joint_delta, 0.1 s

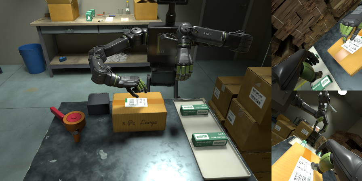R joints 75 45 -71 68 -36 79 99, 514 -161 178, -7 52 -85, -11 85 52, 21, tips 15 22 125, 15 72 126, 6 44 74, -10 40 66, -21 39 59. L joints 101 24 -79 113 69 -98 86, 450 23 248, -1 -1 -100, -100 0 1, 29, tips 15 -25 124, 21 -69 125, 4 -69 125, -13 -70 121, -27 -72 109. Torso joints 371. Base. Camera 1297 -122 680, -85 -7 -53, -8 100 0

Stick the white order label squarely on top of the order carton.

R535509508476508544520499t500500500i500500500m500500500r500500499l499500499 Lt500500500i500500500m500500500r500500500l500500500 B500500500
